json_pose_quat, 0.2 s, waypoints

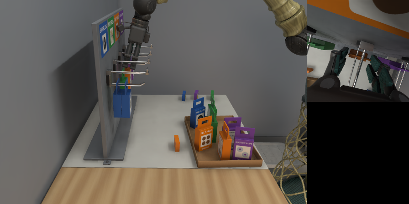R 871 -477 237, 21 -17 -96, -58 -81 1, 62. Camera 1418 489 522, -52 -76 -38, -83 56 -1
{"arm": {"position": [0.871, -0.477, 0.237], "rotation": [0.047, 0.943, -0.303, 0.129], "gripper": 0.062}}

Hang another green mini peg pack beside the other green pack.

{"arm": {"position": [0.854, -0.464, 0.241]}}
